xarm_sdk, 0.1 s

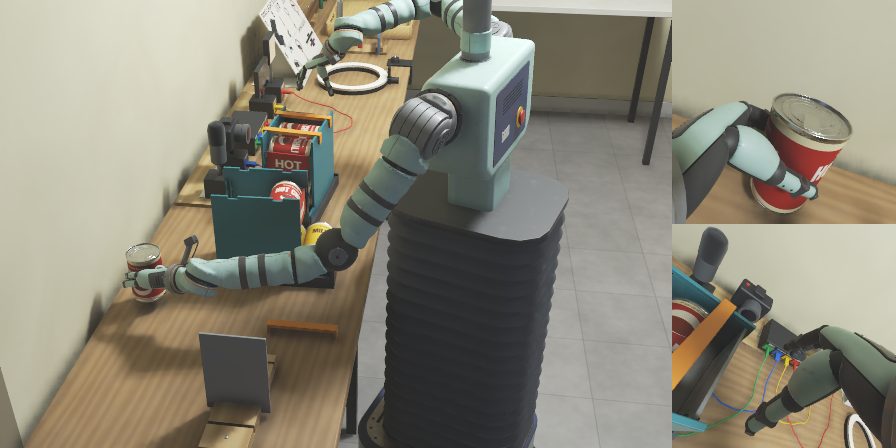R 528 -204 271, 0 0 -100, 100 0 0, 81, tips 13 -10 103, 18 89 104, 3 90 105. L 572 504 86, 66 -58 -47, -66 -75 0, 68, tips 12 1 106, 17 -79 105, 2 -79 106. Base. Camera -535 1657 1177, 40 -75 -53, -88 -47 -1
right.set_servo_cartesian([528.3, -203.9, 271.5, -179.8, 0.0, 90.0])
right.set_gripper_position(850)
right.move_thumb(12.6, -10.3, 103.3)
right.move_index(17.8, 89.0, 104.3)
right.move_middle(3.4, 89.6, 105.3)
left.set_servo_cartesian([572.0, 504.2, 85.6, 179.6, -62.0, -40.6])
left.set_gripper_position(718)
left.move_thumb(12.1, 1.4, 105.5)
left.move_index(17.1, -79.1, 105.5)
left.move_middle(2.4, -79.5, 105.5)
base.move(0.0, 0.0, 0.0)

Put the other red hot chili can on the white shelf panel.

right.set_servo_cartesian([528.2, -204.2, 271.5, -179.9, 0.0, 90.0])
left.set_servo_cartesian([571.8, 502.4, 87.3, 179.7, -62.0, -40.8])
left.set_gripper_position(564)
left.move_thumb(16.2, -47.2, 99.0)
left.move_index(16.7, -43.3, 100.5)
left.move_middle(3.3, -60.9, 103.5)
base.move(-0.1, -0.1, 0.0)
